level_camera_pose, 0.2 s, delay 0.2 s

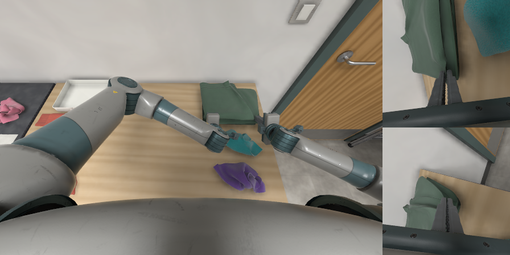R 335 658 429, 5 64 77, 9 76 -64, 3. L 86 657 430, 0 64 77, 0 77 -64, 6. Base. Head 0 60. Camera 1509, 0 87 50, 100 0 0
R584664357505564577509576436003 L522664358500564577500577436006 B500500500 E500500

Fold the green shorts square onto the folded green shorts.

R584665355505564577509576436001 L522665355500564576500576436005
